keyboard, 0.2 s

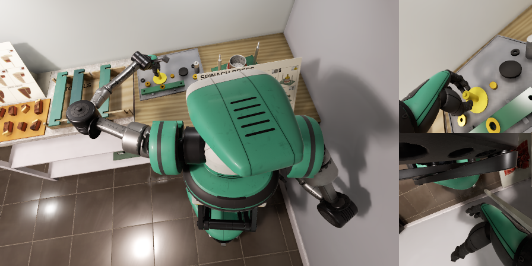R 307 1053 202, 56 45 -69, -21 89 41, 96, tips 15 -12 123, 21 106 124, 4 106 125, -13 107 122, -28 104 102. L -292 848 729, 0 100 0, 8 0 -100, 23, tips 15 -28 124, 24 -66 126, 6 -66 126, -10 -40 66, -22 -39 60. Base. Camera 1778, -7 91 40, 100 8 0

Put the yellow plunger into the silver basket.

L> x9 thumb 0 -2 0 index 0 4 0 middle 0 3 0
